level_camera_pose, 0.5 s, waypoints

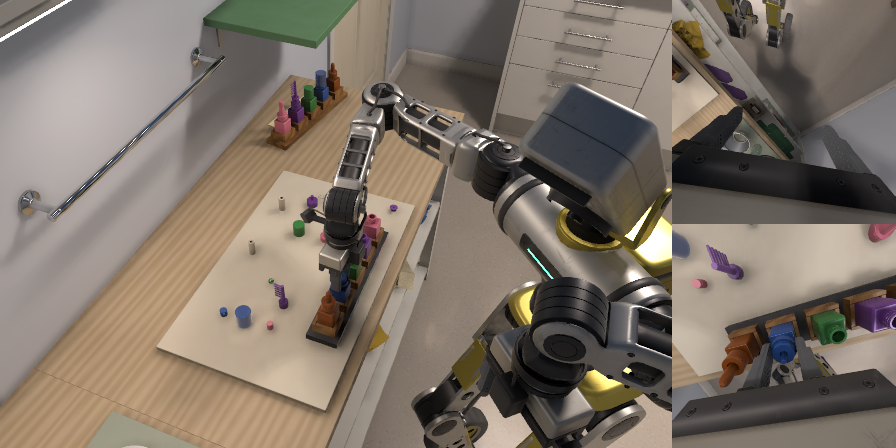R 22 931 776, 0 100 0, 42 0 91, 32. L 216 633 308, 0 100 0, 35 0 -94, 110. Base. Camera 1837, 1 70 71, 100 -1 0
R506733444500600500542500591032 L554658327500600500535500406110 B500500500

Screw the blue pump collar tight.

R505733444500600500599500514026
